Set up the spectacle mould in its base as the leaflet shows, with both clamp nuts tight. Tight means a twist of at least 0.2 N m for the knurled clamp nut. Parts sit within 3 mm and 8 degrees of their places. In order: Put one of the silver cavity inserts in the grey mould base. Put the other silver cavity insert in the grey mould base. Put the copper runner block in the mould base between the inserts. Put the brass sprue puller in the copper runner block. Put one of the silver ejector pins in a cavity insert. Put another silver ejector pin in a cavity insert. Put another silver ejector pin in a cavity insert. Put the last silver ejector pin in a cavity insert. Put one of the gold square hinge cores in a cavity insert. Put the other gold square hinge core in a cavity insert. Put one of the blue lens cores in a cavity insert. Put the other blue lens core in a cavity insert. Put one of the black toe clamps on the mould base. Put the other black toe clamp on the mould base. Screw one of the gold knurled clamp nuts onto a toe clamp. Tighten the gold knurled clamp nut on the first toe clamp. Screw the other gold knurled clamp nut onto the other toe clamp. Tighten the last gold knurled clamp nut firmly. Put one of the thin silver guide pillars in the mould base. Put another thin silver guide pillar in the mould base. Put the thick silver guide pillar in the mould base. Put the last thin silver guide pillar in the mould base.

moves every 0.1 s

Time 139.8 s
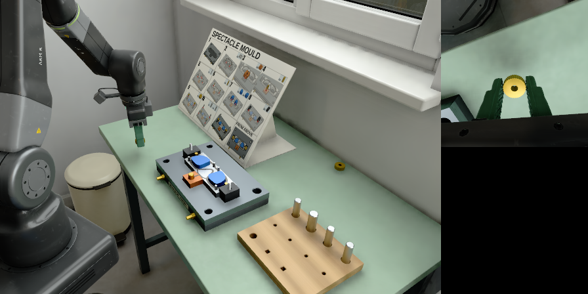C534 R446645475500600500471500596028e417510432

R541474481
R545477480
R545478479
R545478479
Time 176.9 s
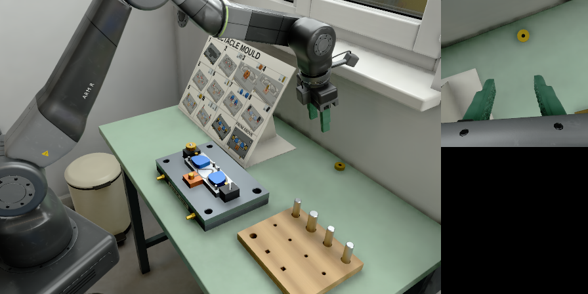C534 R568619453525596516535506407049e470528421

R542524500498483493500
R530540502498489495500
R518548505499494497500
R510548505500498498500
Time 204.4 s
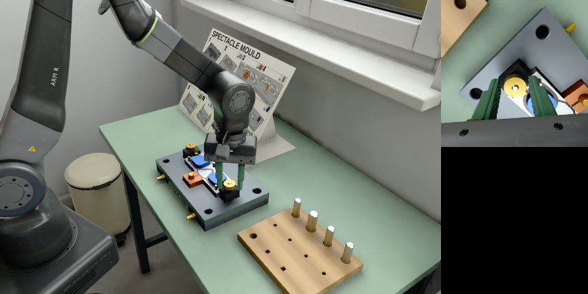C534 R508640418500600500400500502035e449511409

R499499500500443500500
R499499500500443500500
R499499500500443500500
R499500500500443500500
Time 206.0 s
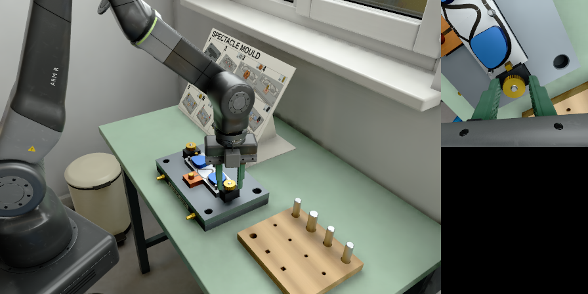C534 R508640418500600500598500519035e449511408

R499499500500444500500
R499500500500443500500
R499500500500443500500
R499499500500443499500
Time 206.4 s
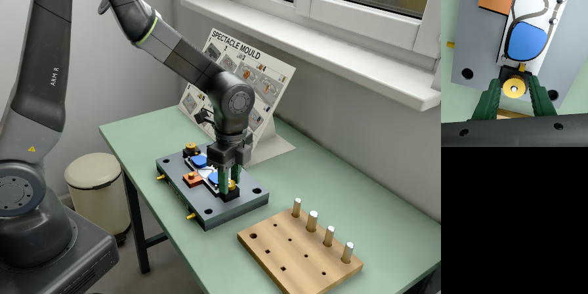C534 R508640418500600500551500586035e449511408

R500499500500449499500
R499499500500459500500
R499500500500473500465
R499500500500488500500
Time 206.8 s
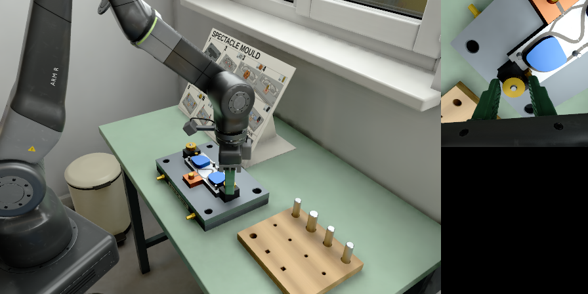C534 R508640418500600500502500600035e449511409

R499499500500497500500
hold
hold
hold
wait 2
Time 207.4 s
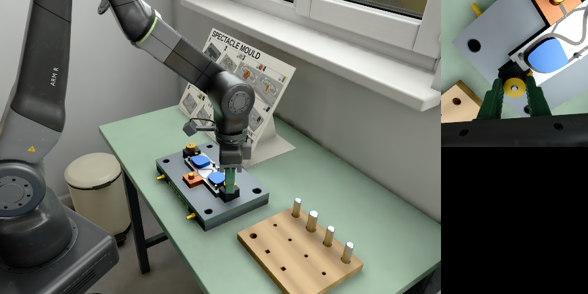C534 R508640418500600500501500600027e449511408

R499499500500507500500
R499499500500519500500
R499500500500534500500
R499500500500547500500
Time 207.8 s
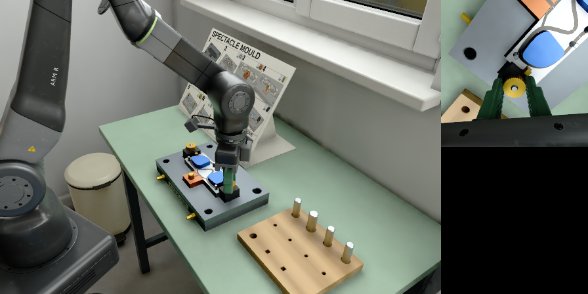C534 R508640418500600500520500598027e449511408

R499500500500554500500
R499500500500556500500
R499500500500557500500
R499500500500557500500
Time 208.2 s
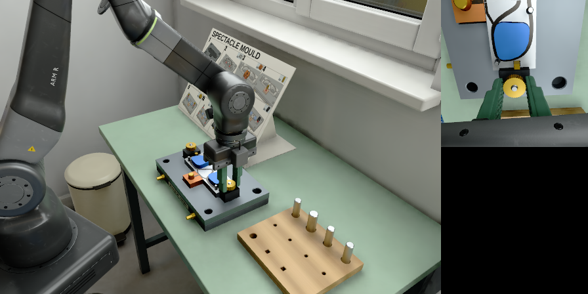C534 R508640418500600500583500555027e449511408

R499500500500557500500
R500500500500557500500
R500500501500557500500
R500500501500556500500
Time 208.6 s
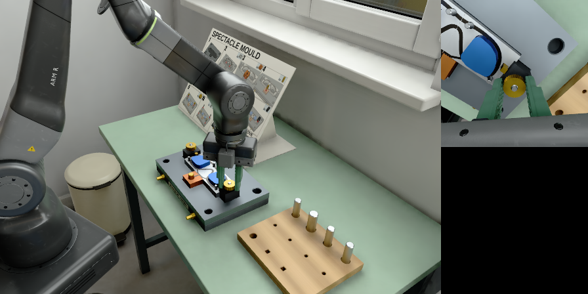C534 R508640418500600500593500464027e449511408

R500500501500556500500
R500500501500557500500
R500500500500557500500
R500500500500557500500
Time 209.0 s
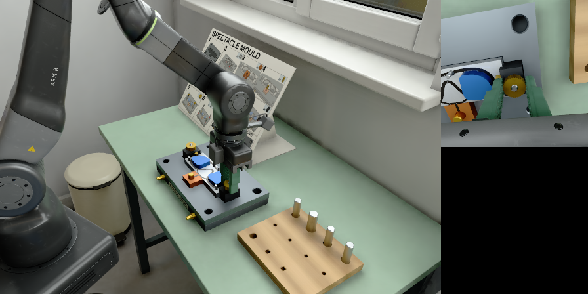C534 R508640418500600500536500407027e449511409

R500500500500557500500
R500500500500557500500
R500500500500557500500
R500500500500557500500
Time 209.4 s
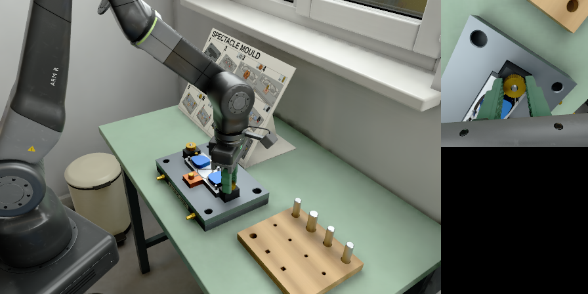C534 R508640418500600500465500406027e449511408

R500500500500557500500
R500500500500556500500
R500500500500556500500
R500500500500557500500
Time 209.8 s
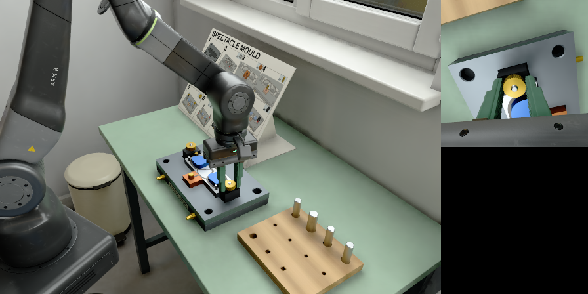C534 R508640418500600500404500473027e449511408

R500500500500557500500
R500500500500557500500
R499500500500551500500
R499500500500541500500
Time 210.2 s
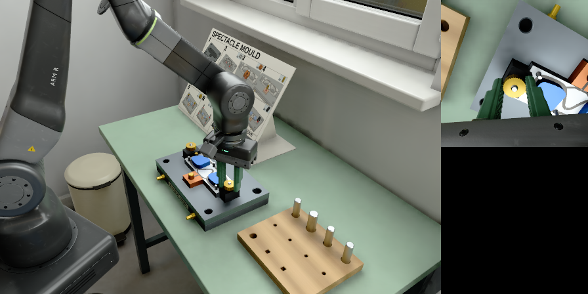C534 R508640418500600500410500544027e449511409

R499500500500527500500
R499500500500512500500
R499499500500503500500
hold
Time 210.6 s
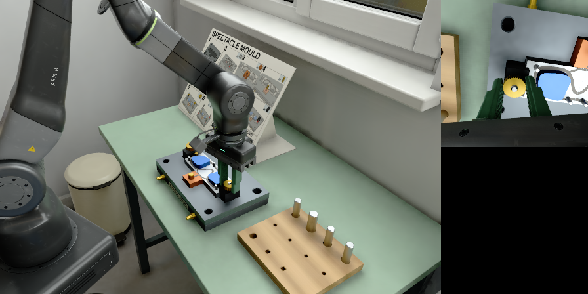C534 R508640418500600500429500571027e449511409

hold
R500499500500500500514
R500499500500500500508
hold
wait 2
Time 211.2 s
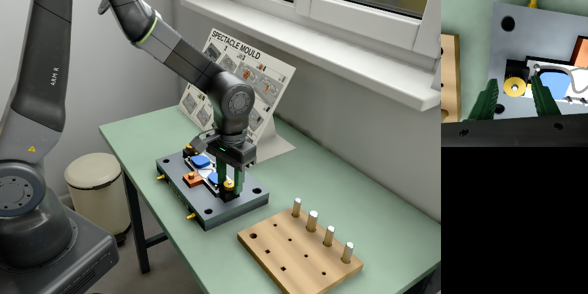C534 R508640418500600500429500571035e449511409

R499500500
hold
hold
R498499500500493500500
R499499500500481500500
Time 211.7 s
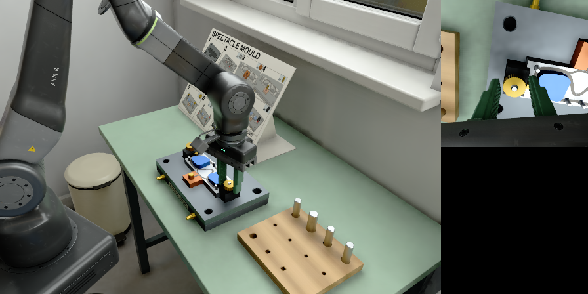C534 R508640418500600500427500568035e449511409

R499499500500466500500
R499500500500453500500
R499500500500445500500
R499499500500443500500
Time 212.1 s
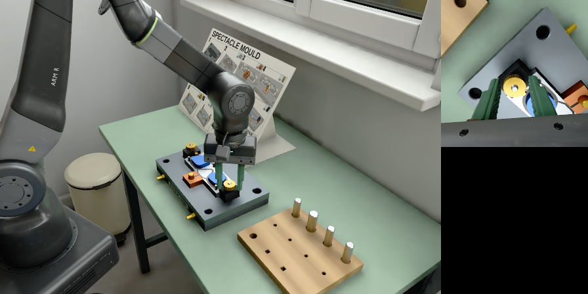C534 R508640418500600500400500501035e449511409

R499499500500443500500
R499499500500443500500
R499500500500442500500
R499500500500442500500
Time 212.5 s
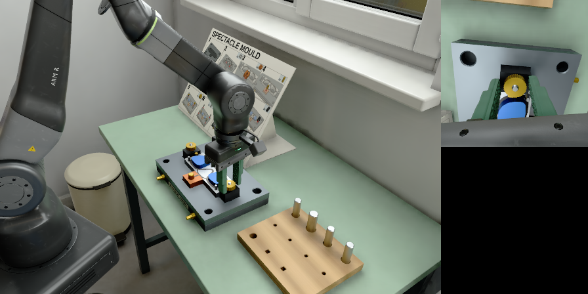C534 R508640418500600500433500425035e449511409

R499499500500443500500
R499499500500443500500
R499499499500442500500
R499500499500442500500
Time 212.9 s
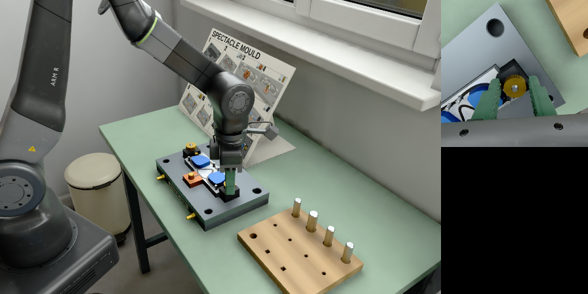C534 R508640418500600500501500400035e449511409

R499499500500443500500
R499499500500443500500
R500499500500442499500
R500500500500442499500
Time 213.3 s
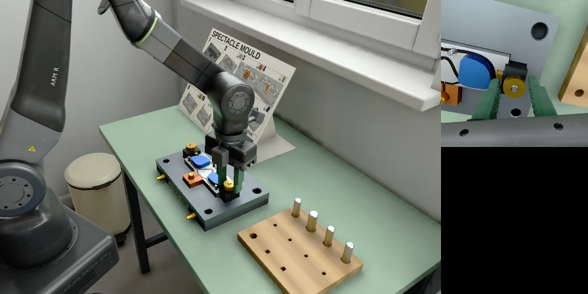C534 R508640418501600500583500444035e449511408

R499500500500443500500
R498500500500443500500
R499499500500443500500
R499499500500442500500
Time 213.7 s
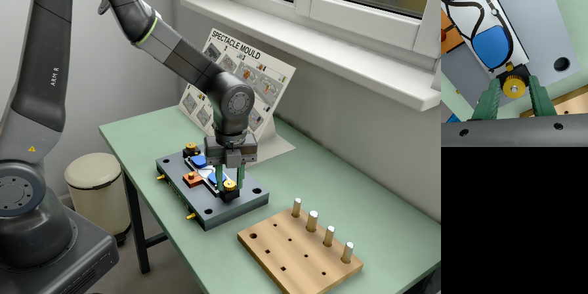C534 R508640418500600500597500524035e449511409

R499499500500448500500
R499499500500458499500
R500499500500473499465
R499500499500488500500
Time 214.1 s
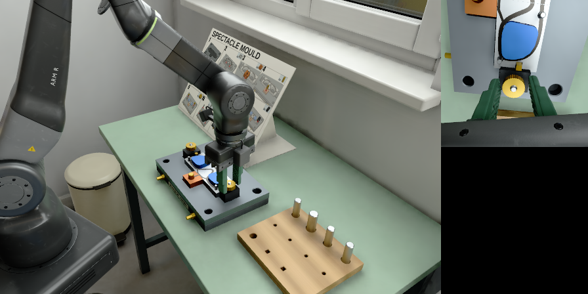C534 R508640418500600500571500570035e449511409

R499500499
hold
hold
hold
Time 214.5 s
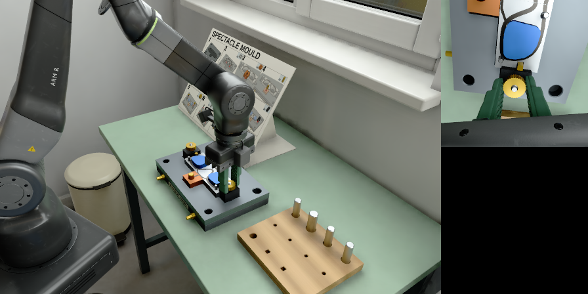C534 R508640418500600500571500571027e449511408

R499499500500507499500
R499499500500519499500
R499499500500533500500
R499499500500546500500
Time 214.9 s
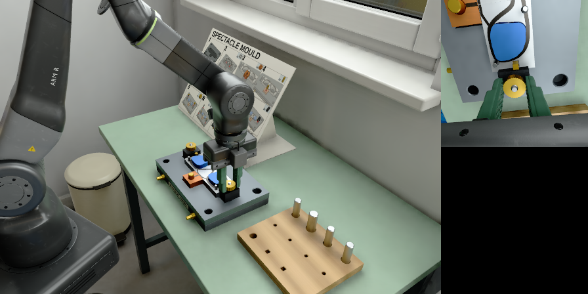C534 R508640418500600500591500541027e449511408

R499499500500554500500
R499499500500556500500
R500499501500556500500
R500499501500557500500
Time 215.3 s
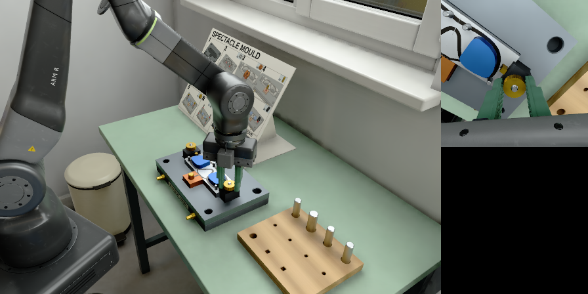C534 R508641418500600500596500471027e449511409

R500499501500557500500
R500499500501556500500
R500499500501556500500
R500499500500557500500
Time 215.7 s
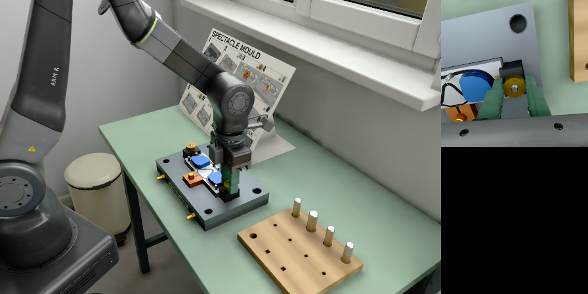C534 R508641418500600500543500410027e449511409

R500499501500557500500
R500499501500557499500
R500499500500556499500
R500499500500556500500
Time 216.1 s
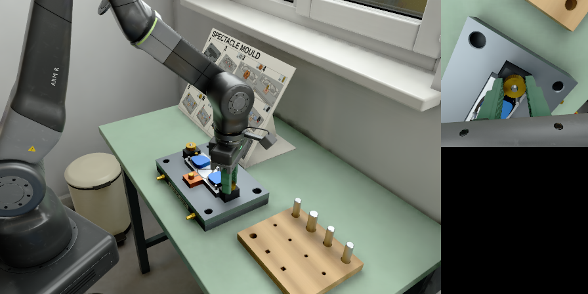C534 R508641418500600500453500412027e449511409

R500499500500557500500
R500499500500557500500
R500499500500551499500
R500499500500541499500
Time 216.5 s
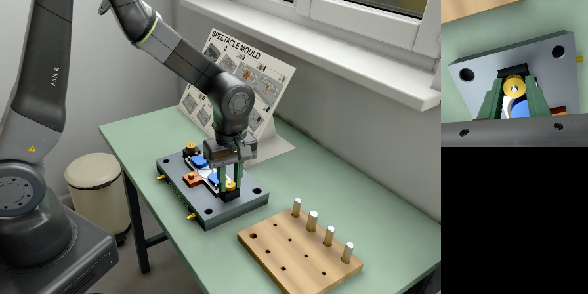C534 R508641418500600500405500470027e449511409

R500499500500527500500
R499499500500514500500
hold
hold
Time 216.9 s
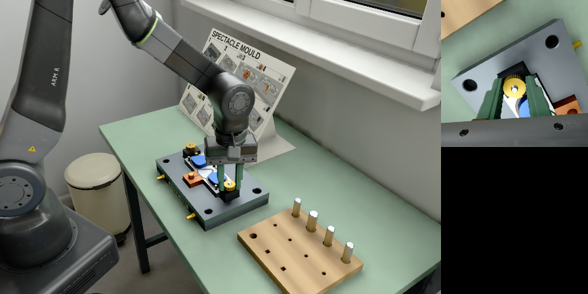C534 R508641418500600500401500487028e449511409

R500499501500508499500
R500499500500515499500
R500499500500512500500
hold
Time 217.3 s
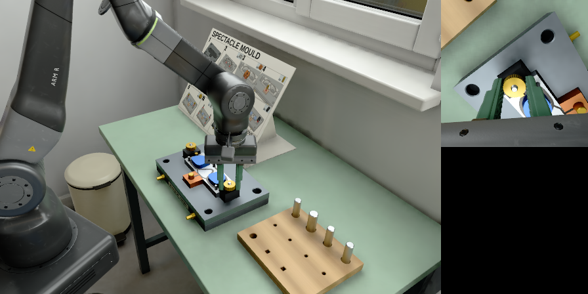C534 R508641418500600500400500500028e449511409

hold
R500499500500506499500
R500499500500511499500
R500499500500513500500
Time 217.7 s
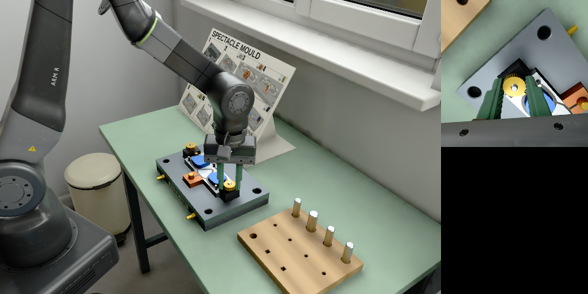C534 R508641418500600500400500508027e449511409

R499499499500512500500
R499499498500508500500
hold
hold
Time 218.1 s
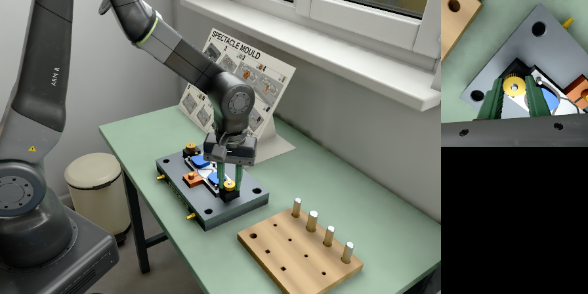C534 R508641418500600500402500520027e449511409

R499499499500509500500
R499499499500517500500
R499499499500520500500
R499499500500520500500
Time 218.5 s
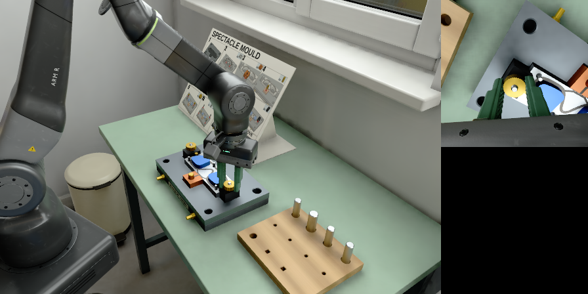C534 R508641418500600500407500537026e449511409

R499499500500515500500
hold
hold
R499499500500502499515
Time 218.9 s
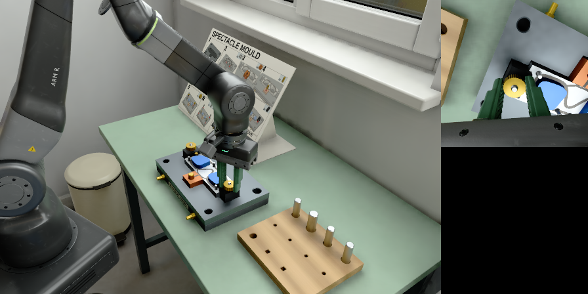C534 R508641418500600500412500548026e449511409

R499499500500502499510
hold
R499499500500501500500
hold
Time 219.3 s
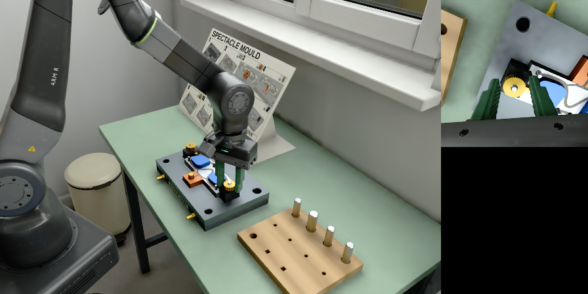C534 R508640418500600500413500548036e449511409

hold
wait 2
R499493500
R500485500
R502475499500498500500
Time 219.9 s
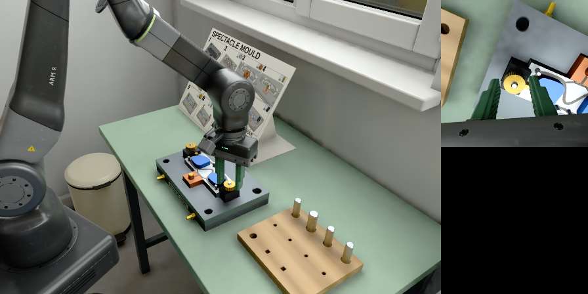C534 R508638418500600500413500549036e447510408

R508469497500493500494
R523476492500481500500
R538487488500469500500
R547494486500462500504
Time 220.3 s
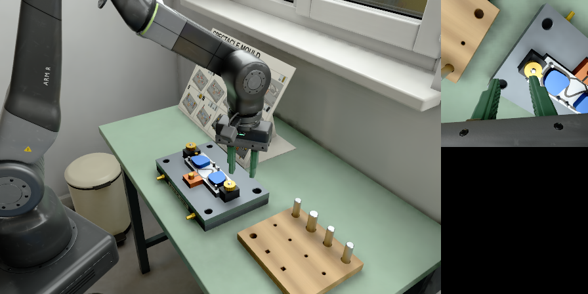C534 R518628415500600500403500524036e448510405

R549494485500461500500
R548494484500461499500
R546496485500462499500
R538504488499468499500
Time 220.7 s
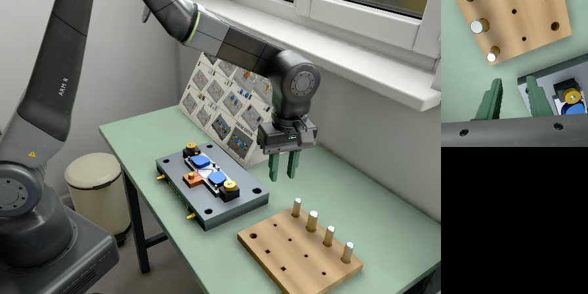C534 R538626408500600501405500468030e461517404

R527513492499477499500
R513517496500488499500
R503516498
R499509499500499500500
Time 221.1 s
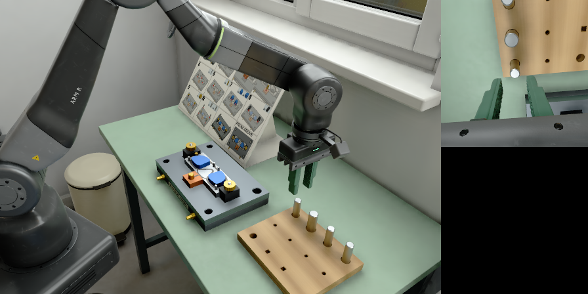C534 R546633406500600500414500448030e469522404

R499503500
hold
hold
R498505500
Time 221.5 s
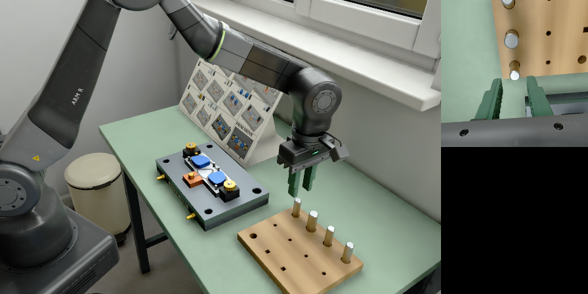C534 R546634406500600500415500448030e470523404

R498512500
R498521500
R499525500
R499520500
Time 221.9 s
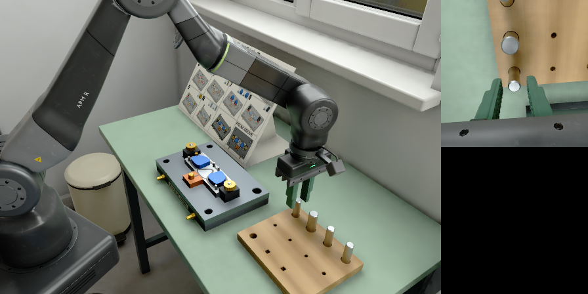C534 R546643406500600500415500448030e473526405

R499510500
R499503499
hold
hold
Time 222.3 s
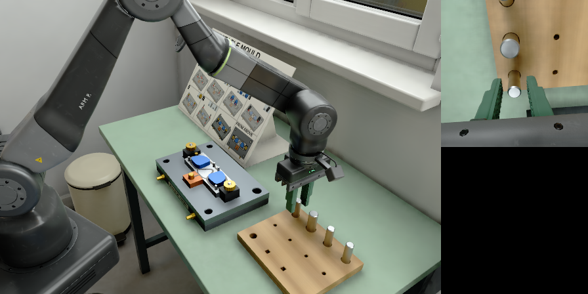C534 R546645406500600500415500448030e475527405

R498499500500500499470
hold
hold
hold
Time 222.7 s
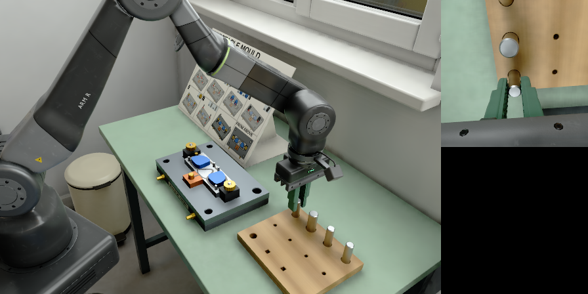C534 R546645406500600500415500448015e474527405

hold
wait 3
R499492500
R499484500
R499473500
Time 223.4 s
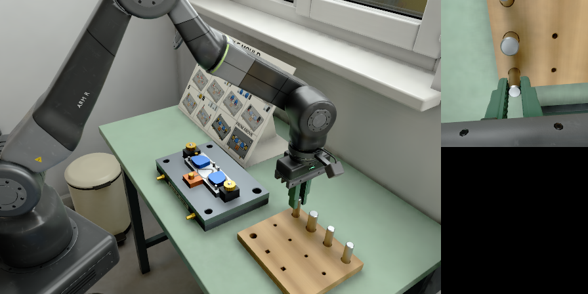C534 R546642406501600500415500448015e473525405

R497466501
R486465508
R473471516
R461483523
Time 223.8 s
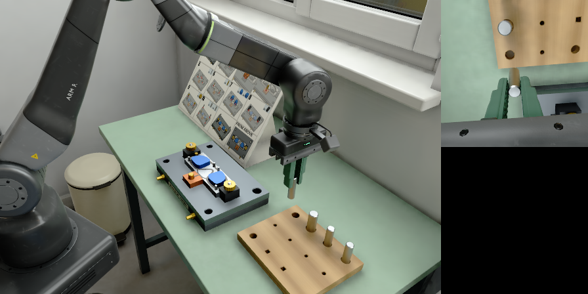C534 R542630408501600500415501448015e463518405

R456493526
R454499527
R453499527
R453499527
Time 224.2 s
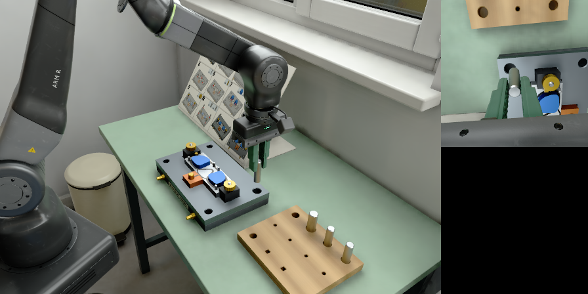C534 R524627420501600500415501448015e449511408

R454498527
R454498528
R453499528
R453499527
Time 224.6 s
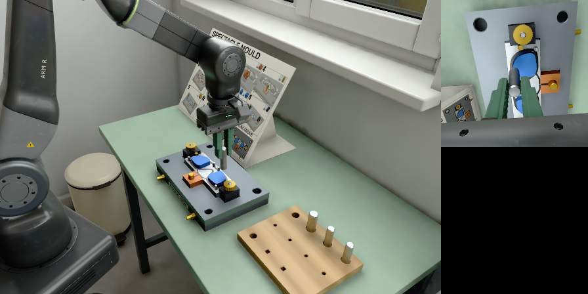C534 R502627433501600500415501448015e437506410

R454499527
R454499527
R454499527
R454498528
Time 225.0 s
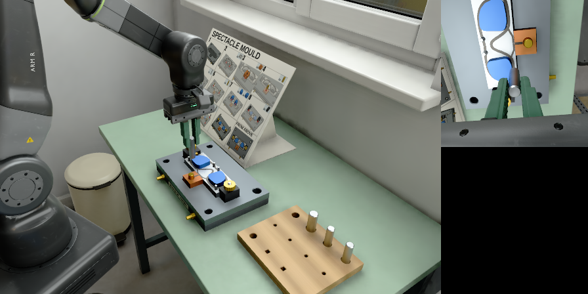C534 R485627443501600500415501448015e425504410

R455500527
R461508523
R470517518
R484520511
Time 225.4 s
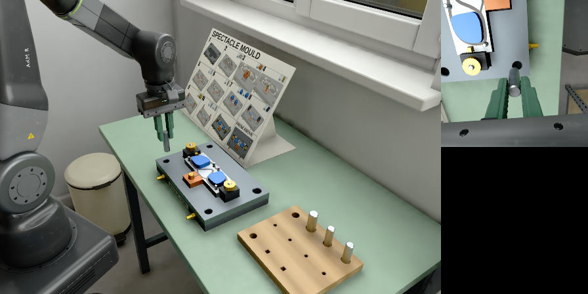C534 R467629454501600500415501448015e420503413

R494518504
R500510500
R500503499
hold
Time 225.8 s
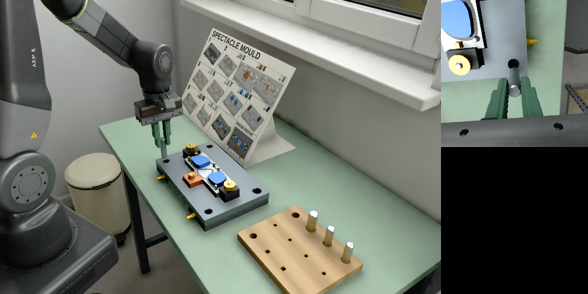C534 R465636456501600500415500448015e422505417

hold
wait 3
R501500499
hold
hold
